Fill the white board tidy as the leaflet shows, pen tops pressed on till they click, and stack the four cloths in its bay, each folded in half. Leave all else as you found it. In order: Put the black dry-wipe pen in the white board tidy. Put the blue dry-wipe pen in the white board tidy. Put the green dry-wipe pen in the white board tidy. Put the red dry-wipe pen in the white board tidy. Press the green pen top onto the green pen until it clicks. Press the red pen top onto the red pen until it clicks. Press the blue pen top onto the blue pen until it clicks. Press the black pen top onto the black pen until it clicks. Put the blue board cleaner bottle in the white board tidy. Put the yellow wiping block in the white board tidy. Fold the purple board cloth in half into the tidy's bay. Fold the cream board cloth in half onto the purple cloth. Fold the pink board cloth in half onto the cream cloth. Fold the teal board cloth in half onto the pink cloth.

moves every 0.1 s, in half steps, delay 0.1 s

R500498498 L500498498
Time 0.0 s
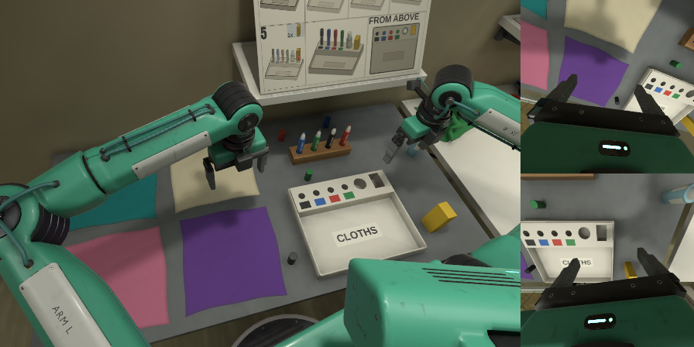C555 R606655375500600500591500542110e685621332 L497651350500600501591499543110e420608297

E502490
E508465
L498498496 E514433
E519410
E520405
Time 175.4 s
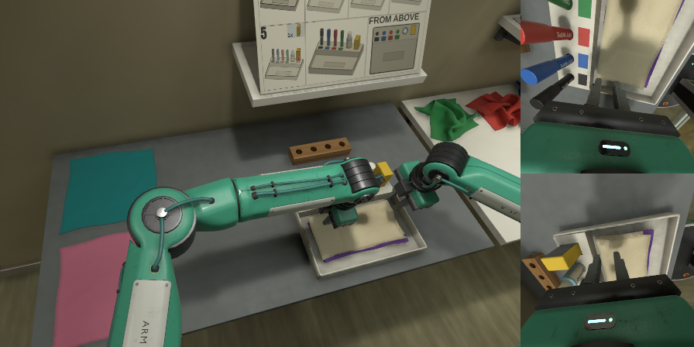C555 R604680354497599514525514404025e678623286 L555680340496599513525514404023e469617302

hold
R476498491 L477498492500500500503
R451498484498500499503 L451498482498500499504e453496497
R426496475496500499500 L424496474496500499500e427492492
R411496471494500498505 L409496470494500498500e413494486
R405496467494498498500e447470562 L405496469494500498500
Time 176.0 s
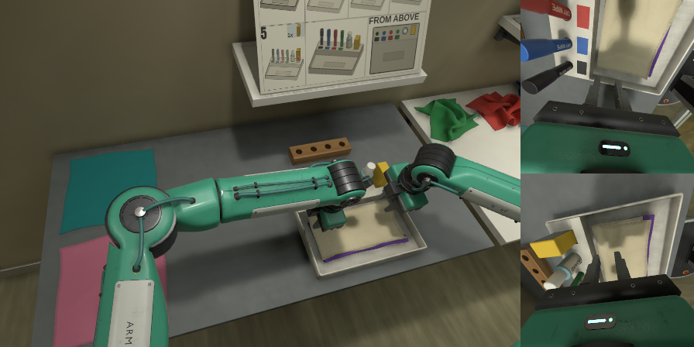C555 R592680350497599512525512404030e671619296 L542680337496599512526512404027e453615300

R405496467494498500500e441470562 L403496468494500498504
R407496468494500500500e437474561 L403496466494500498500
R405496467496500499503e429474561 L403498466494500498500
R403496468496500499500e425478560 L403496468
R405496469496500501500e422480555 L403496468496500499503
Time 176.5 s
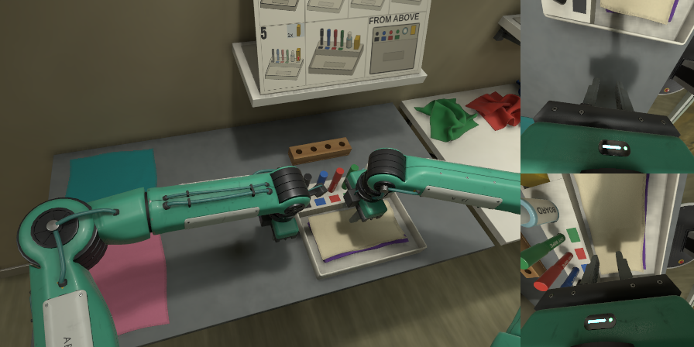C555 R566680342499600507526507404033e652611313 L516680329499600507526507404031e427615291

R405498467496500501500e414482553 L405498469494500500500
R405498469496500499503e411484550 L405500467494500500500
R405498469496500499500e406488546 L403500468
R405498469e406490540 L402500470498500499500
R404500471498500501500e403492535 L405500469498500499500
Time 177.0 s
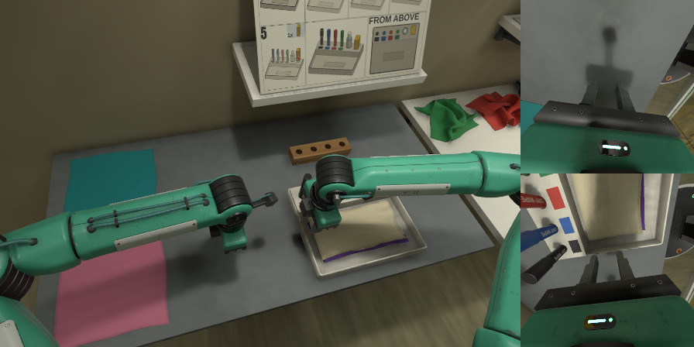C555 R539680334500600503526503403036e628606326 L489680321499600504526504403034e404616276

R404502471 L407502469498500499504
R404502471 L406502471
R406502471500500500503 L404502471498500501500
R406502471 L406502471
R407502470e400500507 L406502471
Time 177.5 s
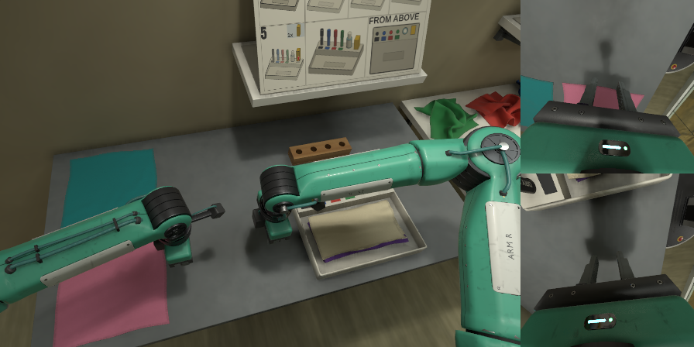C555 R512681327500600502526502403039e600606332 L462681313500600502526502403038e386620254

R407502469499500502500e402500501 L406502471498500499500e458508420
R406500471 L406502471498500499503e463504419
R408500472498500501500 L408502472
R408502472498498499503 L408502472
R406502473 L406502473
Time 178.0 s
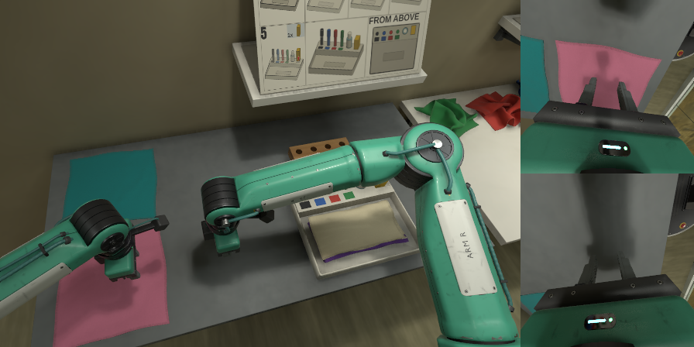C555 R485682319500600501526500403039e573607331 L435682306500600502526501403041e375623231

R406502471 L408500472498500501500
R408504472499500502500 L408500472
R410506473 L410506473
R414520474 L414522474500500500500e494508442
R424538476 L424538476
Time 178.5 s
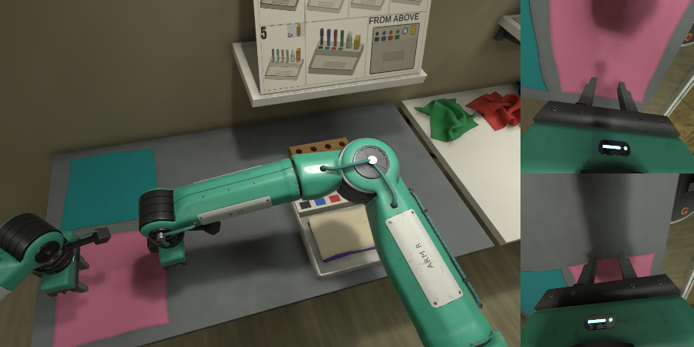C555 R459683312500600500526500404042e547612324 L408684299500600500525500403041e371626211

R444540484 L445538482
R467532491 L468532487
R488518497 L487516494
hold
hold
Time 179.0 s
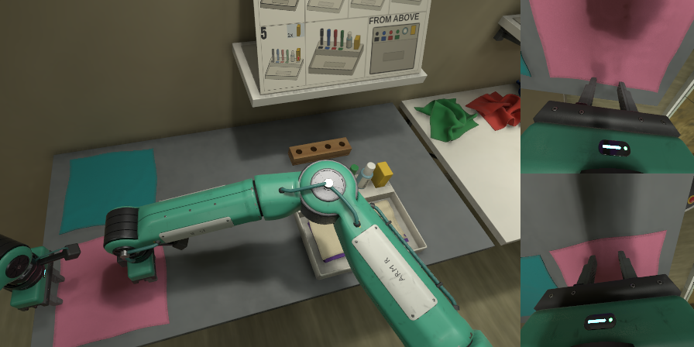C555 R447692309500600500526500404042e538618320 L397692296500600500525500403041e371629206

hold
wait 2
R504498499 L504496499
R506498500 L508496500
hold
hold
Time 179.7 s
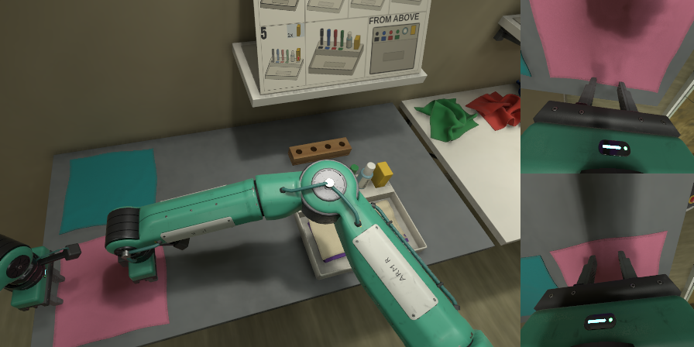C555 R448692309500600500527500404042e539618320 L397692296500600501526500403041e371629206

hold
R504506499 L502504499
R504512501500502500500 L502510501
R505518504 L502518501
R505522504 L502520499498500499500
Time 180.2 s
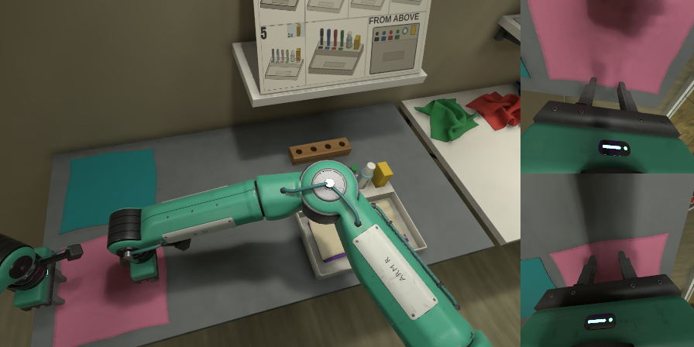C555 R448694309500600500526500403042e539619320 L398694296500600501526500403041e371629207

R506520502 L501518498
R506516502 L501516498
R504514501 L502514499
R502512499 L502510499
R502508499 L502506499
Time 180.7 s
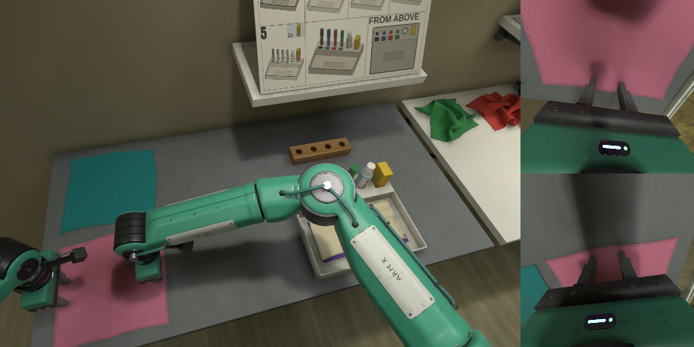C555 R449699310500600500526500403042e539622321 L397699296500600500526499403041e371630208

Re495498496 L502504499
R502502499498500499500
hold
hold
R502502499500500500496 L503502497500498500497
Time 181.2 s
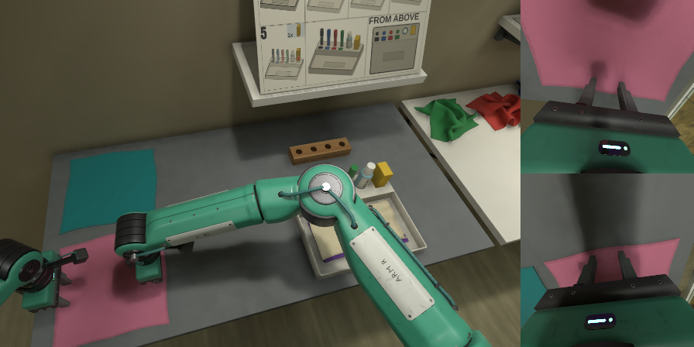C555 R449700310500600500526500403042e539622321 L397700296500600500526500403040e371630208

hold
hold
hold
R503504497500500500490 L503504497498500499490
R503504497500500500490 L503504497498500499490
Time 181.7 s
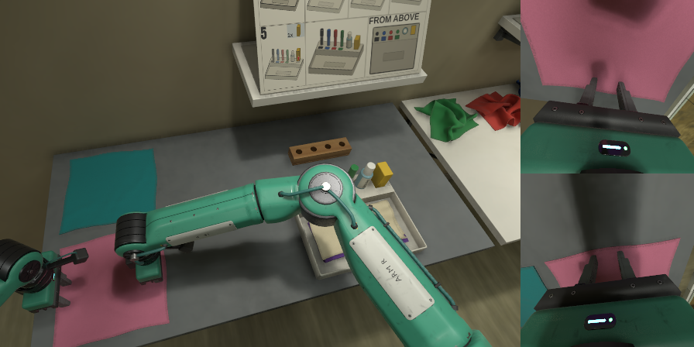C555 R449700310500600500526500403030e539622320 L398700296500600500526500404030e371630208

hold
R502502499498500499494 L503504497498500499494
hold
hold
hold
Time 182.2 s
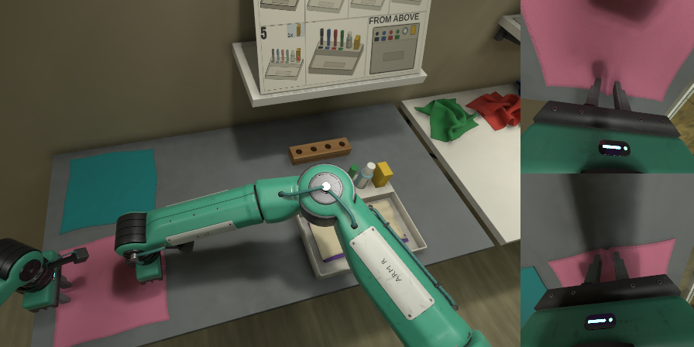C555 R449700310500600500526500403023e539622321 L397700297500600500526500403023e371630208

hold
hold
R502498499 L502498499500500500500
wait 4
R502502499 L502500499
R502502499500500500490 L502502499500500500490
R502502499500500500490 L502502499500500500490
L502502499500500500490
hold
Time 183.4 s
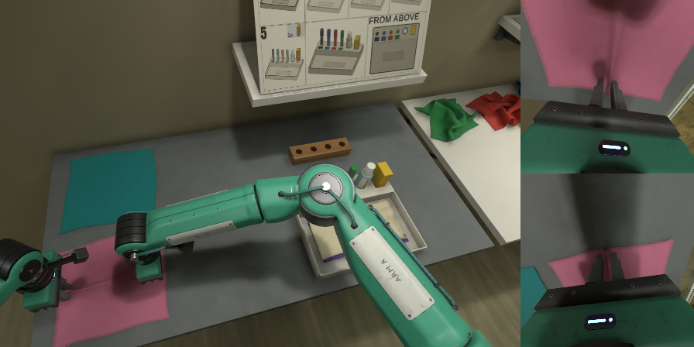C555 R449700310500600500526500403014e539622321 L398700297500600501526500404014e371630208

R502502499500500500495 L501502498500500500495
hold
hold
hold
R502502499500500500495 L502502499500500500495
hold
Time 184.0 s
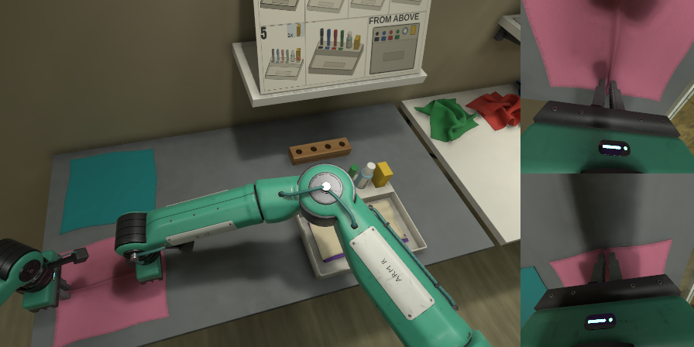C555 R449700310500600500526500403003e539622321 L398700297500600501526501404003e371631208

hold
hold
hold
L502502499500500500490
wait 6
R501496498 L502496499
R501488498 L502488499498500499500
R502478499 L502478499
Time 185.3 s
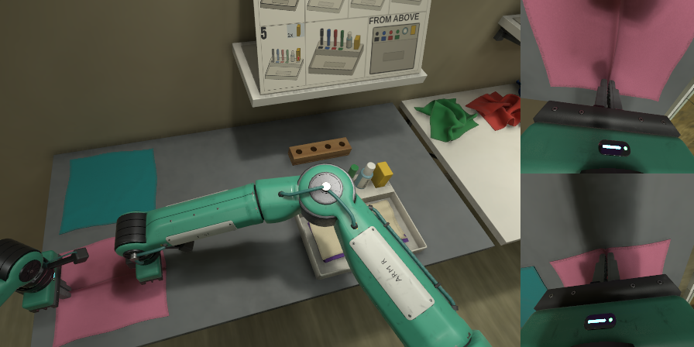C555 R449700310500600500526500403003e539622320 L398700296500600501526501404003e371631208

R502472499 L502470499
R502470499 L502468501
R502468499 L502470501
R502462499 L502464501
R502458499 L502456499
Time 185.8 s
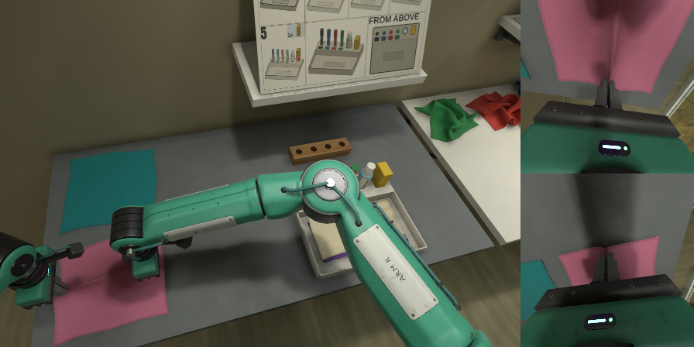C555 R449693310500600500526500403003e539618320 L398693297500600500526500404003e371629207

R502452499 L502452499
R502450499 L502452499
R502452499 L502450501
R502452499 L502450501
R502452499 L502450499
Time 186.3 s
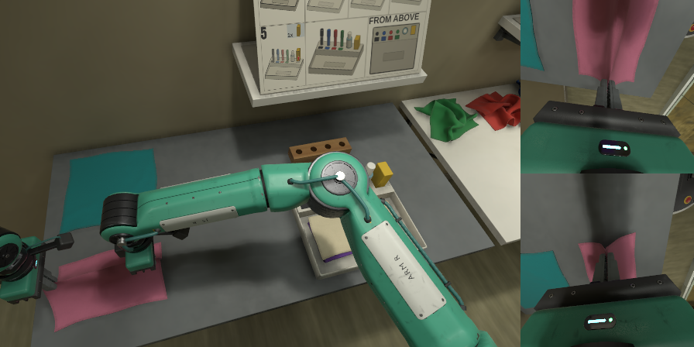C555 R449679310500600500526500403003e541610320 L398679297500600500526500404003e371627207

R502450499 L502452499e502486509
R502450499 L502450501e502484509
R502452499 L502452499e502488509
R502462501 L502462499e502490509
R502474499 L502474499
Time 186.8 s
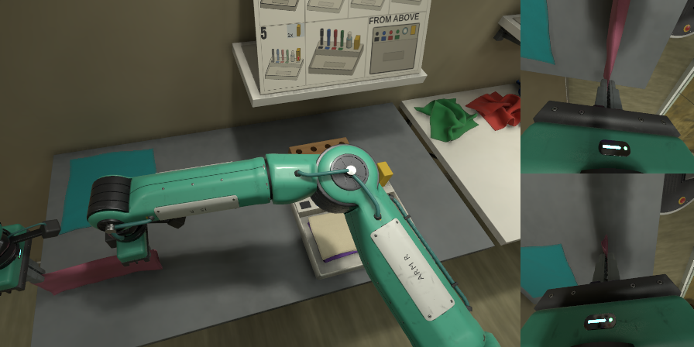C555 R449667310500600500526500403003e542605319 L398667297500600500526500403003e371624208

R502486499 L502486499
hold
hold
hold
hold
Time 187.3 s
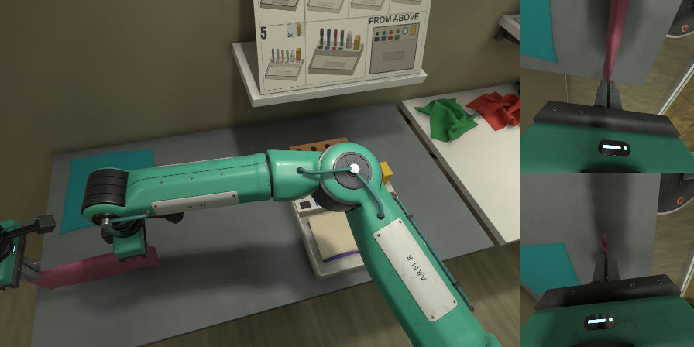C555 R449664310500600500526500403003e542603318 L398664297500600500526500404003e371623208

hold
hold
hold
hold
hold
